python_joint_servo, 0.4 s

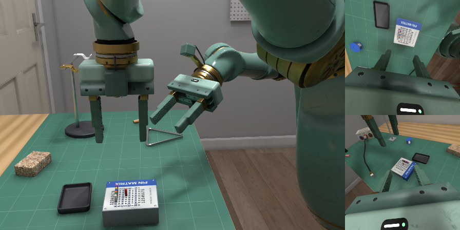R joints 77 -3 -83 100 -133 46 -5, 347 275 149, -7 89 -45, 100 8 1, 60. L joints 38 123 -31 137 133 -81 12, 309 414 175, 0 0 -100, -62 -79 0, 60. Torso joints 233. Camera -124 697 392, 69 -64 -34, -68 -73 0
right.servo_j([1.340, -0.058, -1.451, 1.743, -2.324, 0.794, -0.087])
right.gripper.move(0.060)
left.servo_j([0.664, 2.140, -0.537, 2.387, 2.319, -1.413, 0.218])
left.gripper.move(0.060)
torso.move(0.233)

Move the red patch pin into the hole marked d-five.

finish()
